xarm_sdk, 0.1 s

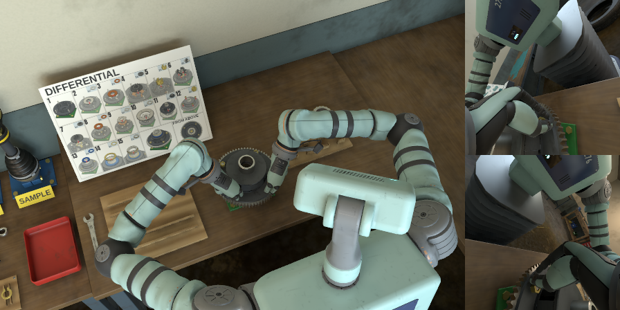R 402 -22 94, 12 12 -99, -70 71 0, 3, tips 16 28 105, 13 49 106, 5 37 63. L 417 90 93, 12 -12 -99, 71 70 0, 0, tips 12 -30 104, 13 -47 105, 5 -36 62. Base. Camera -86 269 1180, 49 -18 -85, -37 -93 -1
right.set_servo_cartesian([402.4, -21.9, 94.4, -179.9, 9.9, -135.2])
right.set_gripper_position(30)
right.move_thumb(15.6, 27.6, 105.2)
right.move_index(13.2, 49.1, 105.5)
right.move_middle(4.9, 37.0, 62.6)
left.set_servo_cartesian([417.2, 90.4, 93.4, -179.9, 9.9, 134.5])
left.set_gripper_position(0)
left.move_thumb(12.1, -30.5, 104.3)
left.move_index(13.4, -47.5, 105.5)
left.move_middle(5.5, -36.3, 62.1)
base.move(0.0, 0.0, 0.0)

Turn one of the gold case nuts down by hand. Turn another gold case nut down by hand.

right.set_servo_cartesian([406.2, -36.8, 93.9, -180.0, 10.0, -135.1])
right.set_gripper_position(0)
right.move_thumb(12.4, 30.7, 104.4)
right.move_index(13.2, 48.1, 105.5)
right.move_middle(4.9, 36.9, 63.1)
left.set_servo_cartesian([402.7, 71.5, 93.8, -179.9, 9.9, 134.5])
left.move_thumb(12.8, -30.2, 104.8)
left.move_index(13.4, -46.5, 104.5)
left.move_middle(5.5, -36.3, 62.2)
base.move(0.0, 0.2, 0.0)
